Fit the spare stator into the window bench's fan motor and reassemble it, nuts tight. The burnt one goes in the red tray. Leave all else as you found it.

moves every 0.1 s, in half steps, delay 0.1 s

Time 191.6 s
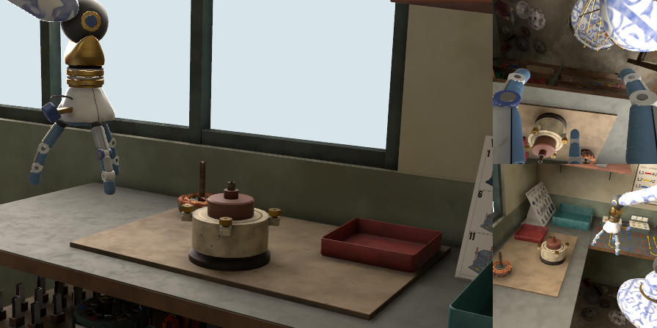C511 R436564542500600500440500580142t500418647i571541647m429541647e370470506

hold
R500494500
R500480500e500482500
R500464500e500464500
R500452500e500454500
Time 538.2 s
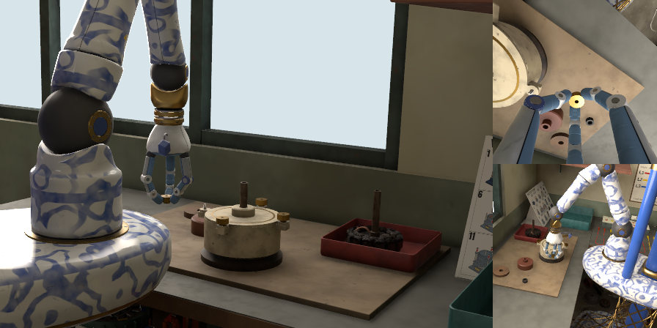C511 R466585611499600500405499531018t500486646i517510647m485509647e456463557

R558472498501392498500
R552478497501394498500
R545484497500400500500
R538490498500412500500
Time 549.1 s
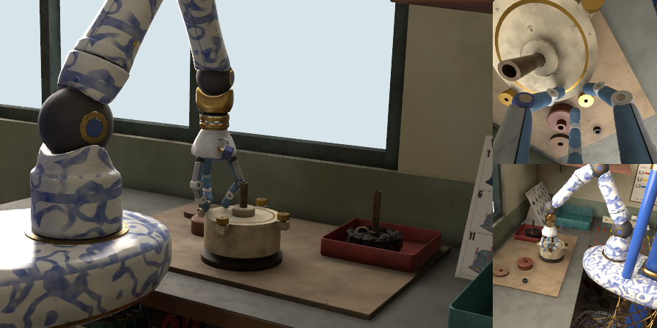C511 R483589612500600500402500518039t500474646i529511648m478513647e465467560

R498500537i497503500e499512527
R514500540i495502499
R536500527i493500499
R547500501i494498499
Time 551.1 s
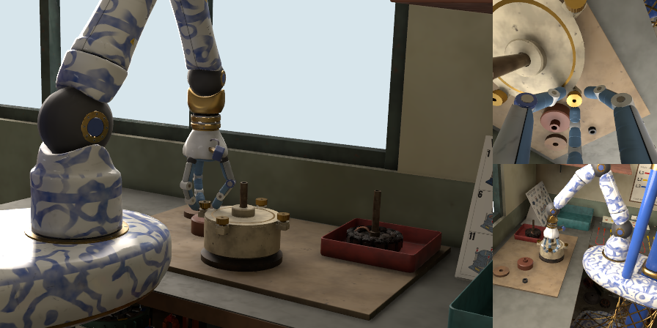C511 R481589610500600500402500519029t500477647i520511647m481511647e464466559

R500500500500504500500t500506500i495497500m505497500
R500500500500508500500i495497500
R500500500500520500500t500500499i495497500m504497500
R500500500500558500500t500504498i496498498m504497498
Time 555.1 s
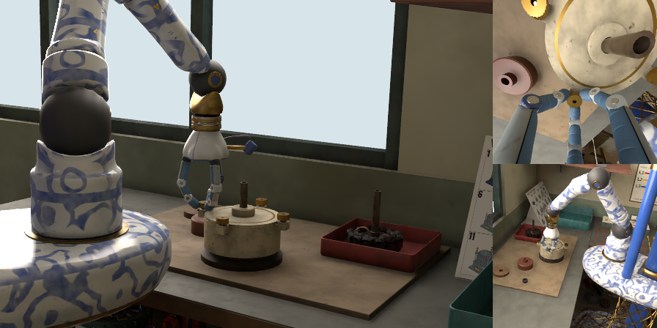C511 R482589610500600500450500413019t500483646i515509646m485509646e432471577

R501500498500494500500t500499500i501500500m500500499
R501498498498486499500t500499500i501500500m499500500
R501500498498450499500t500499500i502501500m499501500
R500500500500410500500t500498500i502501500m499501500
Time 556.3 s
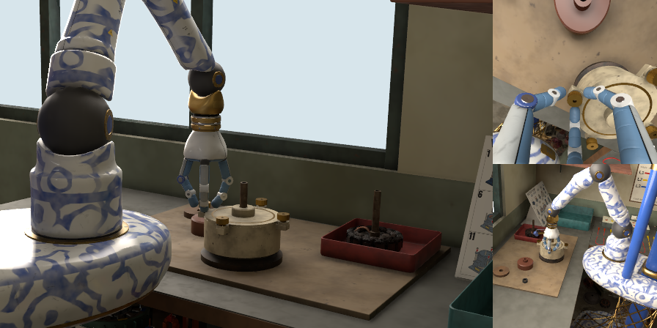C511 R481589610500600500595500470032t500476647i521512646m479512647e445466569

R499500502500388500500
R500500500500386500500
R500500500499388502500
R500500500499388502500
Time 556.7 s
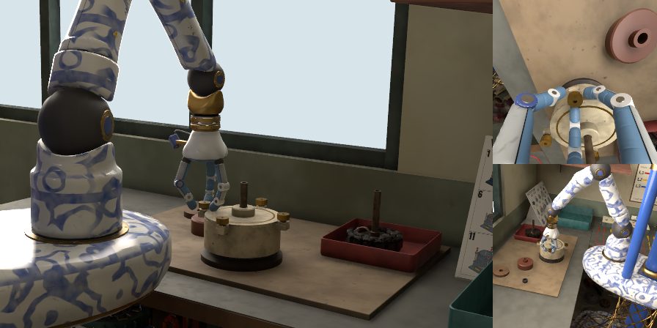C511 R481589610500600500586500550032t500476647i521512647m479512647e450466567

R500500500500390500500
R500498500500396500500
R498498499500432500500
hold
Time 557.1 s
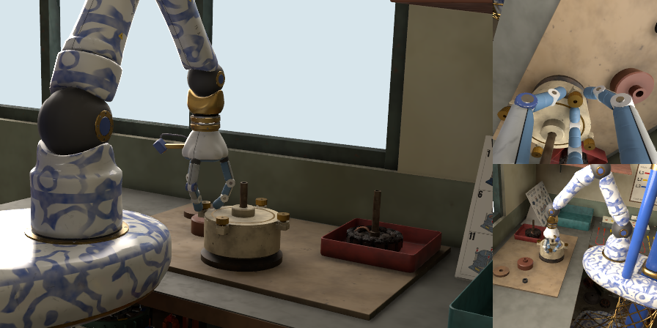C511 R481589610500600500535500594032t500476647i521512647m479512647e454465564

hold
hold
R502500501t500506500i496497500m504498500
R501502503
R501500503499504502500t500506500i496498500m505498500
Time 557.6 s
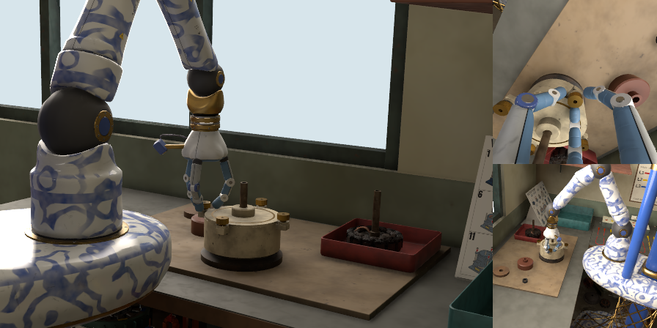C511 R481589610500600500534500594028t500479647i519511647m481511647e454465564

R500500500500506500500t500506500i496498500m505497500
R500500500500508500500t500501499i496498500
R500500500500516500500t500500499i496497500m500499500
R500502500500544500500t500507497i494497497m506496497
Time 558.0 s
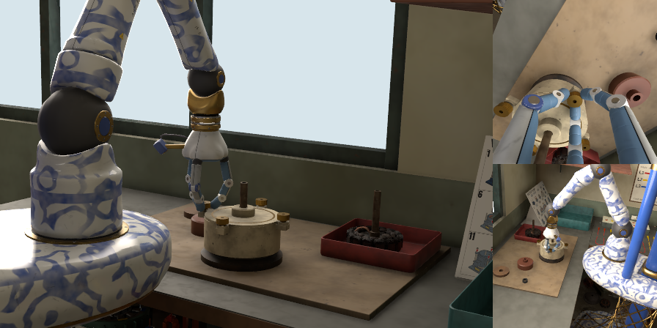C511 R481589610500600500538500592021t500481647i516509647m484510647e454465565

R500502500500572500500t500513495i489494493m512492493
R501500498500584500500t500517493i484493490m517489490
R500500500500586500500t500515493i483493491m515487490
R500500500500586500500i482494491m514486491
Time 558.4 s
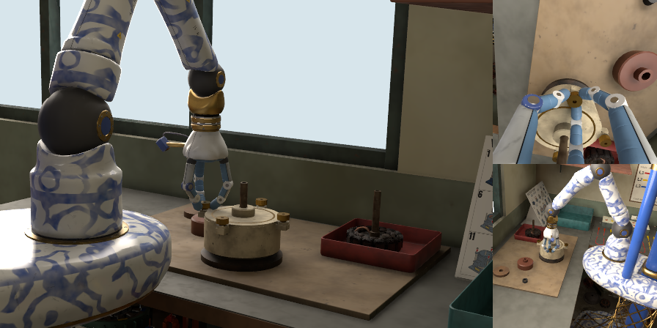C511 R481589610500600500578500562019t500483647i516506646m487511646e451466566

R502500501500586500500i482495491m513485491
R502498501500586500500i481497491m512484491
R500498500501582498500i481499491m510482491
R500498500501554498500
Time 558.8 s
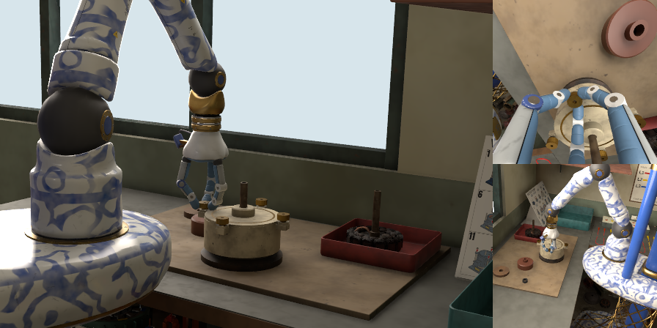C511 R481589610500600500600500505018t500483647i516504646m488513646e447466568

Ri481501492m509480491
R501498498m509478490
Ri481503492m508477490
R499498497500506500500
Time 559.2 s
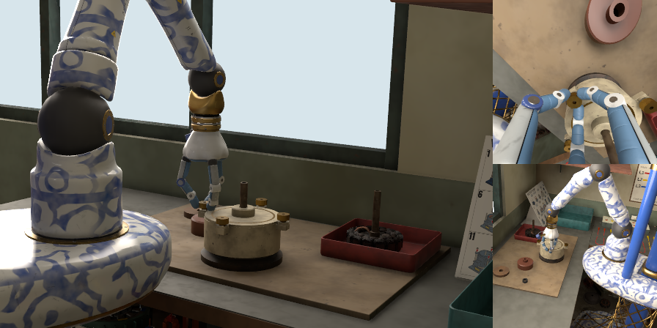C511 R481589610500600500599500489018t500483647i515504645m488514646e446466569

R502498496500538500500t501516493i480503492m509476490
R502500496500570500500e480504512
R500500496500586500500
R500500496500584500500
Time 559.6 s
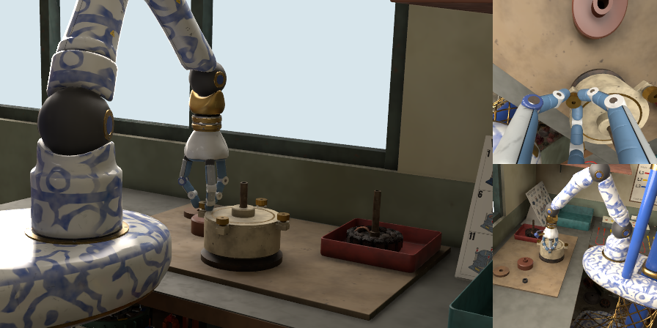C511 R482589610500600500590500457018t500482647i511510645m487512646e443467571

R500500496500556500500i487495493m511477489
R499500497500522500500
R498500499t500518491i491491494m509478489
hold
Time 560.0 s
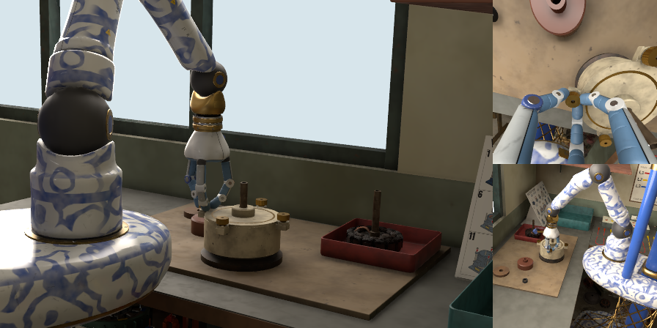C511 R482589610500600500572500430017t500481648i509512645m488512646e442467571

R498500499500508500500i491491495
R498500499500538500500
R498500499498570499500i490490494m510481490
R498500499498588499500
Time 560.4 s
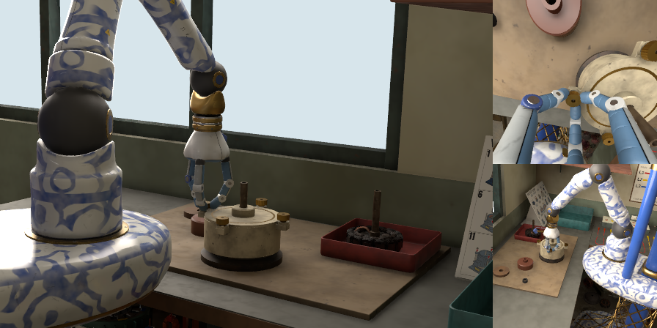C511 R482589609499600500558501419018t500481648i512510646m487509646e440468572

R500500500501586498500i486491492m510484491
R503502499500556500500i483490490m512491492
R502500496500522500500m514499494
Ri482490490m514504496
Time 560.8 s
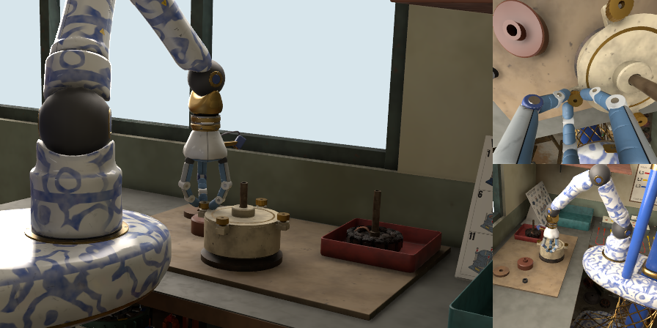C511 R481589610500600500514500401018t500483647i516509647m484496643e437469574

hold
Rt500512494i486492493m509499497
Rt500504498i495497498m504500499
R503502495500496500500t500499500i500501500m500500499
R503502495500492500500t500499500i501501500m499501500
R504500497500486500500t500499500i501502500m499502500
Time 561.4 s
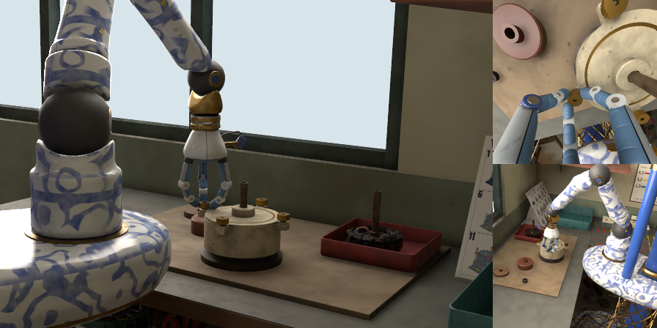C511 R481589609500600501514501401021t500481647i517509647m483496643e437469573

R503500499500460500500t500499499i502501500m498502500
R503500499498432499500t500495499i504503500m496506501
R502500501500418500500t500495499i503502500m494508502
R501500503500420500500m498511503
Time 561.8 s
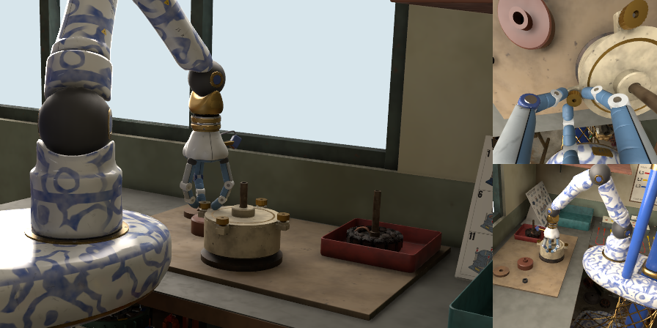C511 R482589609500600500547500412028t500477647i520511647m480500644e440468572

R500498500500450500500t500499500m500509502
R500498500500480500500t500501500m501506501
Rm501503500
Rm500502500
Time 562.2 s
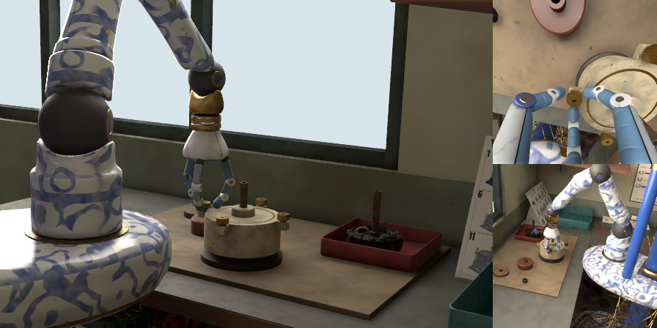C511 R482589610500600500572500430032t500475646i521512647m479510647e442467571

R500500500t500502500i497499500m503500500
Rt500505500i495498500m504498500
R499500502500502500500i495497500m504498500
R499500502500504500500t500505500i495497500m504498500
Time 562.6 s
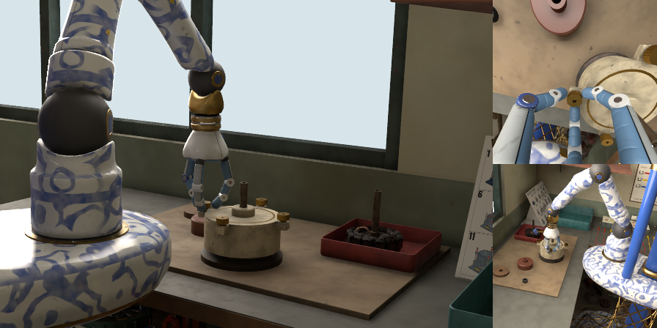C511 R481589610500600500571500430024t500480646i517510647m482510647e442467571

R500500500500506500500t500505500i495497500m504498500
R500500500500508500500t500502500i499500499m501500500
R500502500500514500500t500506497i491495495m508495496
R500502500500530500500t500512494i483491490m516490491
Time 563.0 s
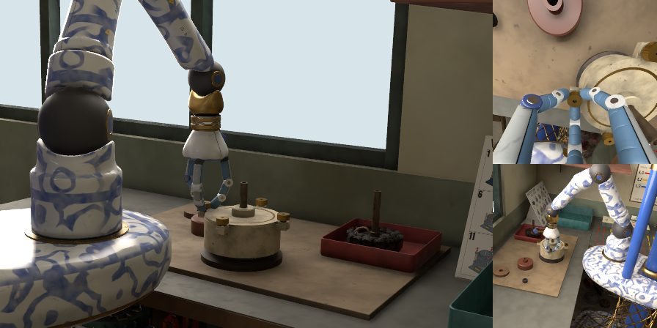C511 R481589610500600500566500425020t500482647i516509647m484510647e441467571

R500500500500546500500t500516491i477487486m522487486
R500500500500552500500i477489486m520487487
R500500500500552500500
R500498500500552500500i476492487m517484488
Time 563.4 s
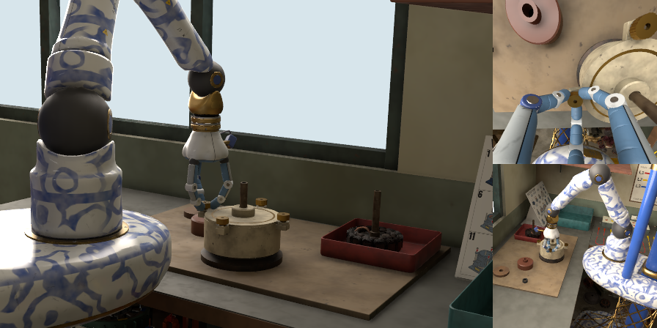C511 R481589610500600500536500407018t500483646i516505646m488512646e439468573

R500498500500550500500i476493487m516483488
R500498500500532500500i475495487m514481488
Ri475497487m513479488
R500498500500502500500
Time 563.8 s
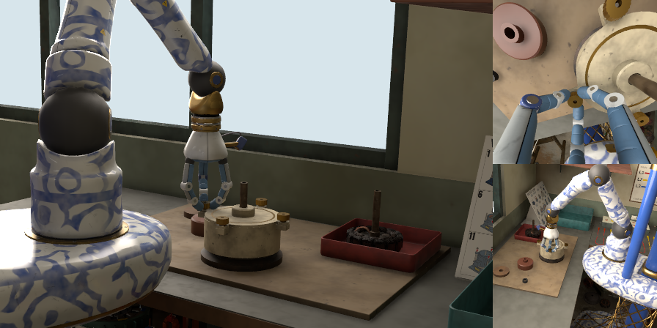C511 R482589610500600500514500401018t500483646i516504646m489513646e437469574

Ri474498487m513477487
R500498500500504500500
R500498500500516500500i473499487m512476487e490504506
R498498499500526500500
R496498500500520500500t501515492i475502488m512474487
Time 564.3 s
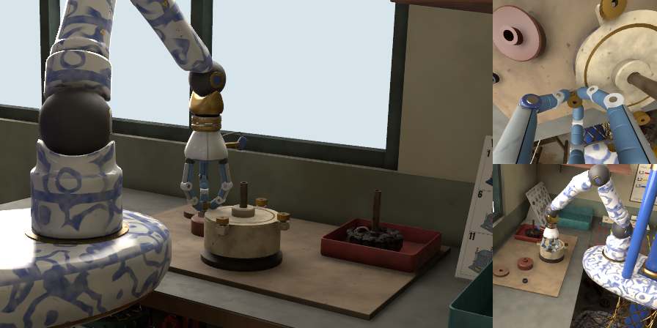C511 R482589610500600500507500400017t500483646i515503646m488513646e436470575

hold
Rt501515492i474503488m511473486
R497498501500502500500
Rt501512494i481500491m512480489
Rt500504499i494500498m504494498
R496498500500504500500t500499500i501500500m499500500
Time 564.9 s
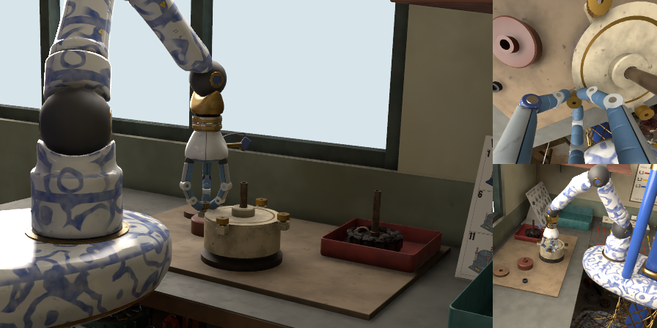C511 R482589610500600500500500400018t500483646i515504646m488514646e436470575

Rt500499500i501501500
Rt500498500i501501500m497500500
R498496499500502500500t500498500i500502500
R500490500t500494500i504505500m495502500
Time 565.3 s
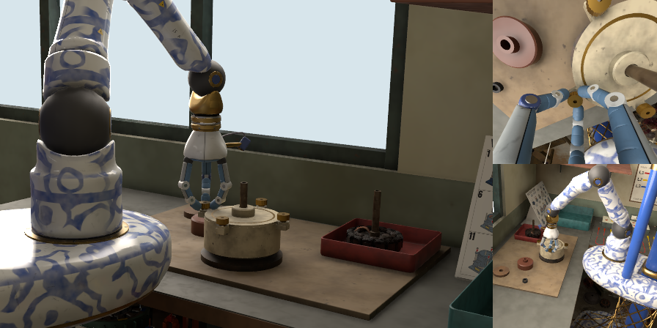C511 R481589610500600500499500400023t500481646i519504646m486515646e435469575

R500478500500494500500t500491500i509510499m490502500
R498468504500482500500i508510499m491500500
R487474516500460500500t500495500i504506500m493499500
R476488530500440500500
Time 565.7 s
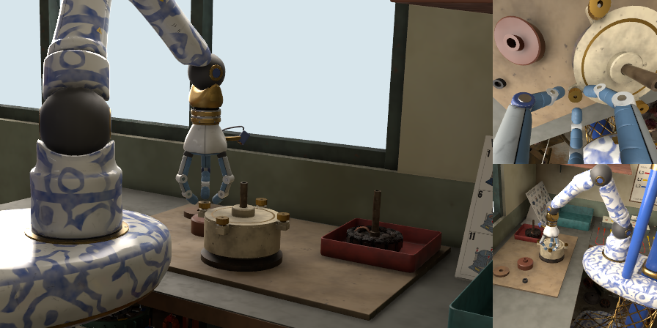C511 R481584611500600500507500400041t500472646i526513646m477516646e435467571

R464506549500428500500
R454516563499424502500
R446526573499424502500
R440534579500424500500
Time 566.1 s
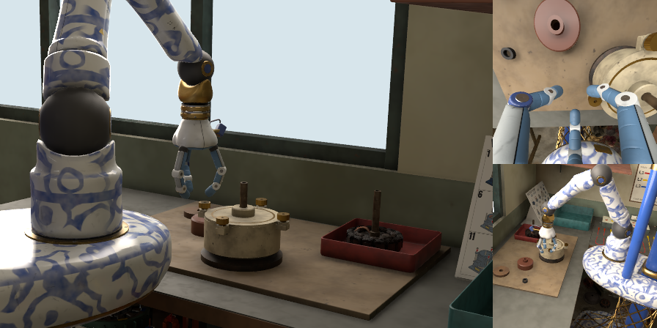C511 R473586622500600499557500418043t500471646i526514646m475515646e434470576

R438538580502424501500
R438540580502424501500
R441542577502426501500
R442544576502426501500
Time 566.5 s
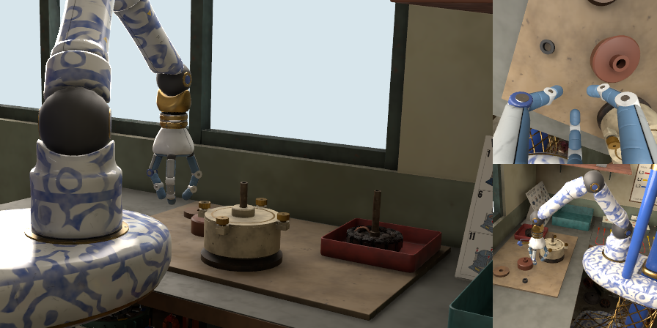C511 R460594639500600499592499460043t500471646i526514646m475515646e433479586

R451542564502428501500
R460540551502434501500
R476534535504456502500
R486526522502478501500
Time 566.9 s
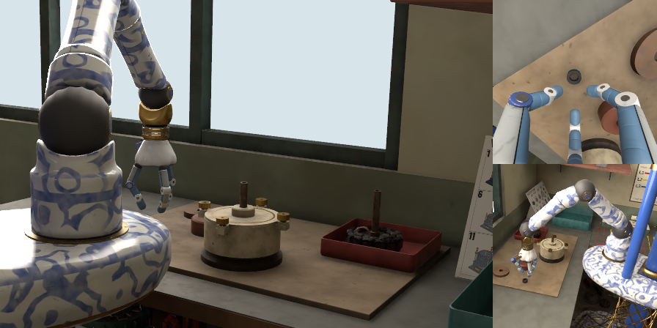C511 R451603651500600499600500509043t500471646i526514646m475515646e433488594

R493514508
R497506501
R500500500502500501500
hold
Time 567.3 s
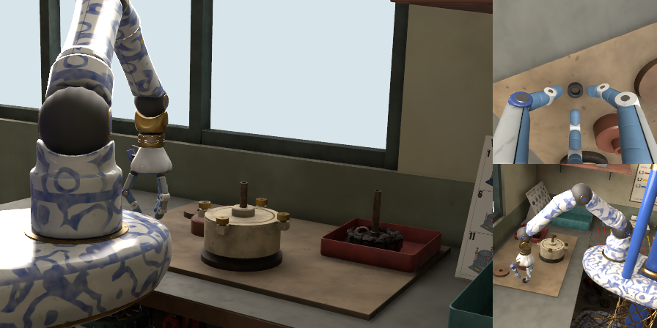C511 R449606653500600500599500515043t500471646i526514646m475515646e433489595

hold
R502506501
R501516503
R501522503
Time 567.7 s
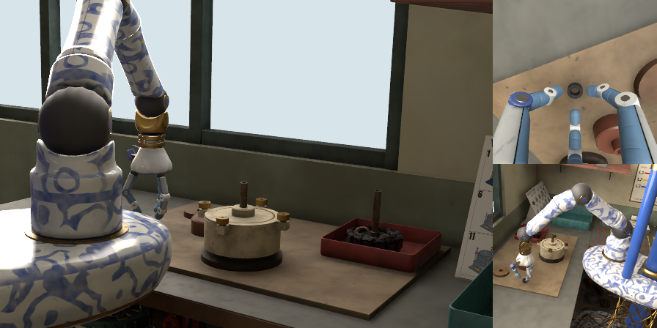C511 R450607653500600500599500515043t500471646i526514646m475515646e433490596

R502522501
R501520498
R500516500
R500508500
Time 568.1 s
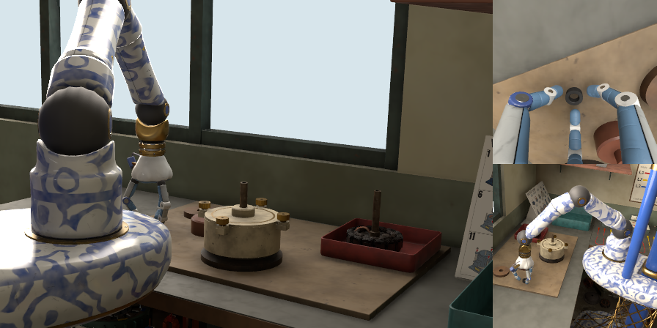C511 R450611654500600500599500515043t500471646i526514646m475515646e434493597

hold
hold
Rt500504501i497499501m503498501
hold
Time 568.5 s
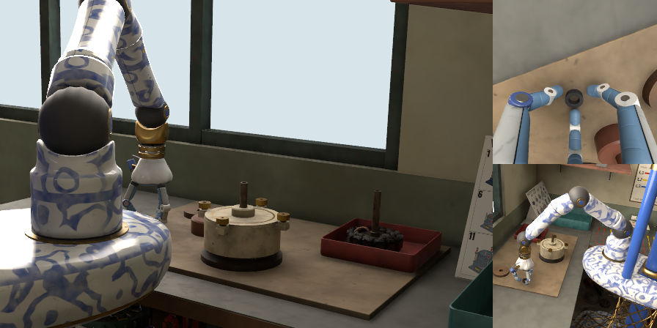C511 R450612654500600500599500515042t500471647i526514646m475515646e434493597

Rt500505500i496498500m504498500
Rt500506500i495497500m505497500
Rt500506500i495497500m505497500
Rt500506500i495497500m505497500
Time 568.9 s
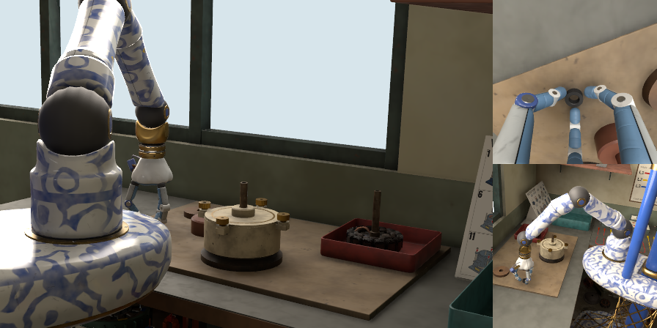C511 R450611653500600500599500515031t500478647i520512647m478513647e434493597

Rt500506500i495497500m506496500
Rt500506500i495497500m506496499
Rt500502499i498499499m503498499
R499502502t500505497i493496496m508495496
R501492498t500509495i488493493m513492493
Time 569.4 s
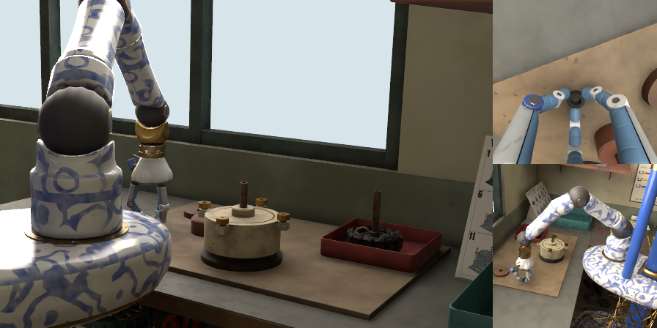C511 R450611654500600500599500515025t500482647i517510647m480512647e434493597

R506476494t500512494i485491492m516491492
R520462481500496500500
R532454467500492500500t500511495
R546444454500488500500
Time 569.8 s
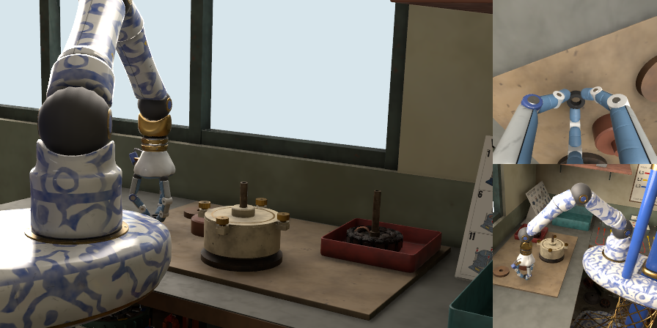C511 R453605650500600500598500518023t500483646i517509646m481512647e436487593

R556438444500486500500
R563438436499482502500
R565440436497480501500
R566438434498478499500
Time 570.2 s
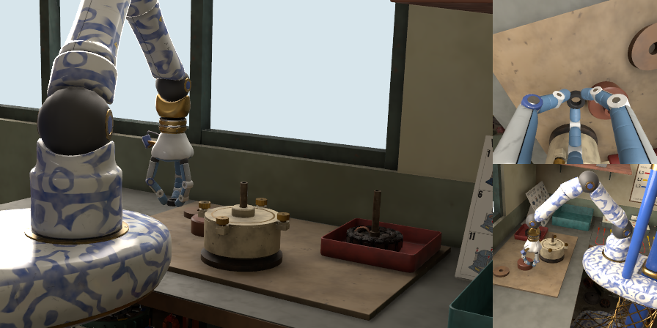C511 R466592637500600501596500529023t500483646i517509646m481512647e443475581

R566440434498476499500
R567442432498476499500
R567442432498476499500
R567442432498476499500
